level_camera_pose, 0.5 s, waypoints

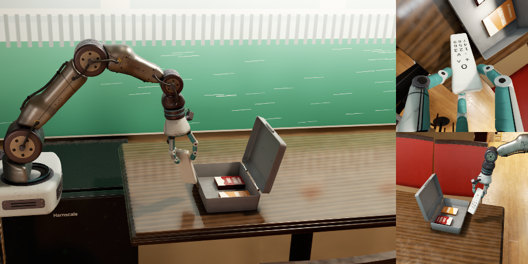R -34 646 1505, 13 99 2, 56 -5 -83, 39, tips 0 -25 123, 30 17 126, -16 9 123. Camera 1830, 1 35 94, 100 -3 0
R492662626513599502556495417039t500500500i500500500m500500500

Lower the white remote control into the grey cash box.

R504661637519598505580487441026t500492501i486492497
